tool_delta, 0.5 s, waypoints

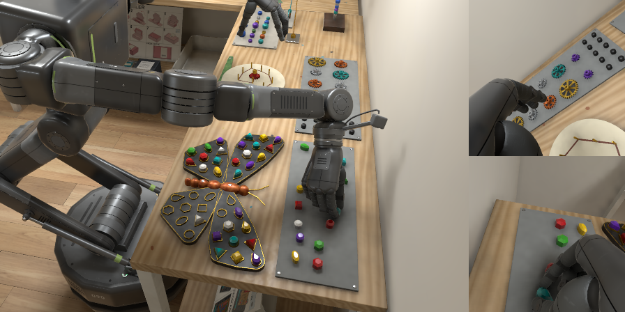R 222 664 526, 32 93 -19, -50 0 -86, 4, tips 15 33 125, 15 60 126, 6 44 74, -10 40 66, -21 39 59. L 75 506 1014, 0 100 0, -98 0 20, 96, tips 15 12 123, 21 -106 124, 4 -106 125, -13 -107 122, -28 -104 102. Base. Camera 1467, 0 69 72, 100 0 0

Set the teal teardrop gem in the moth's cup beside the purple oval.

R505501485499501503496t500509498i501491498m500500497r500500497l500500497 L500500500 B500500500
